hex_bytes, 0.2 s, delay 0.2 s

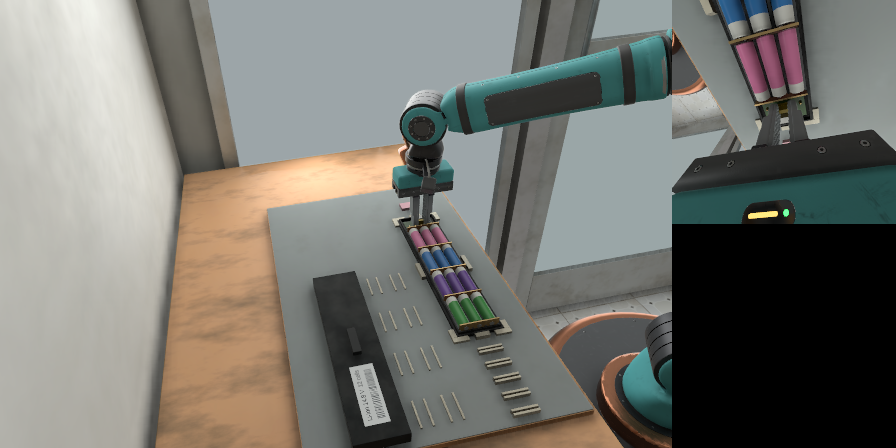R 141 609 854, 0 100 0, -98 0 -20, 13. Camera 648, -3 58 81, 100 6 0

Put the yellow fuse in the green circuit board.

8057F37F9800800800BF9
